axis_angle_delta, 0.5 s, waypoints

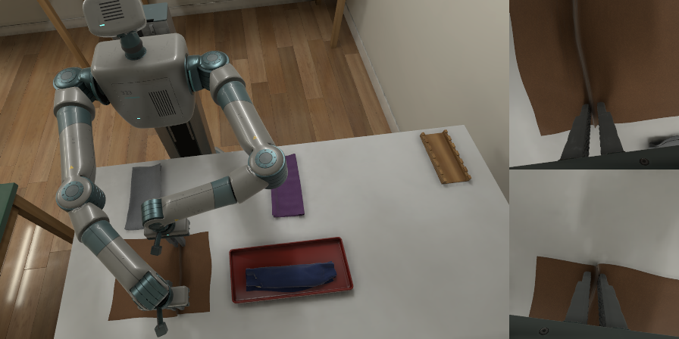R 766 45 874, 0 0 -100, -1 -100 0, 13. L 563 47 873, 0 0 -100, -2 -100 0, 13. Base. Camera 937 329 1934, -51 1 -86, 11 99 -6

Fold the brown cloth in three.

right position: 0.1 -0.8 -0.2; rotation: 0.11 0.31 -0.95 0.4; gripper: 0.7
left position: -0.1 -0.6 -0.2; gripper: 0.7
base: 0.0 0.0 0.0
